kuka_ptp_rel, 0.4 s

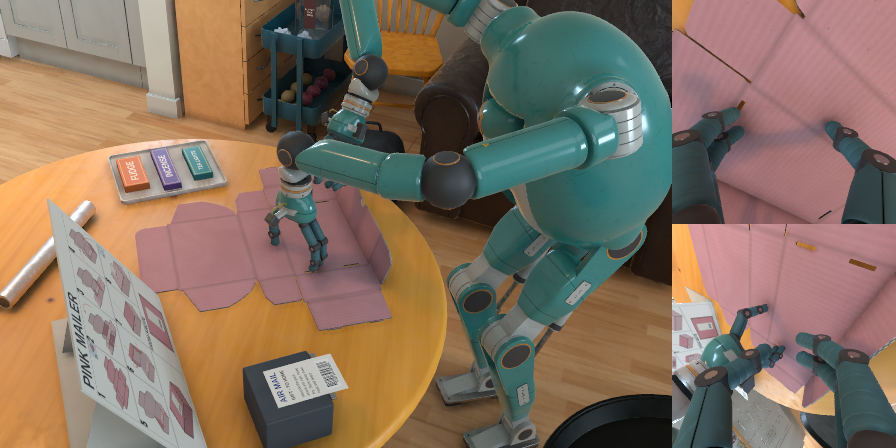R joints 134 57 -115 124 -126 40 95, 511 -32 120, 47 35 -81, -79 -25 -57, 26, tips 0 -22 145, 12 21 148, -12 21 146. L joints 103 34 -77 65 -94 82 -3, 598 57 19, 0 1 -100, 56 -83 -1, 93, tips 0 55 146, 12 -56 146, -12 -53 147. Torso joints 401. Base. Camera 892 1186 970, -25 -76 -60, -96 29 4

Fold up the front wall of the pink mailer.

R: PTP_REL {A1 8.60, A2 7.06, A3 -15.43, A4 -6.68, A5 28.40, A6 -14.34, A7 -48.71}
R: GRIP(26.3)
R: SET_index({index_x 0.0, index_y 0.4, index_z -1.0})
L: PTP_REL {A1 1.43, A2 3.33, A3 -1.54, A4 10.03, A5 -5.15, A6 -1.46, A7 1.65}
L: GRIP(94.1)
L: SET_middle({middle_x 0.0, middle_y 3.0, middle_z -1.4})
SET_torso({t1 2.2})
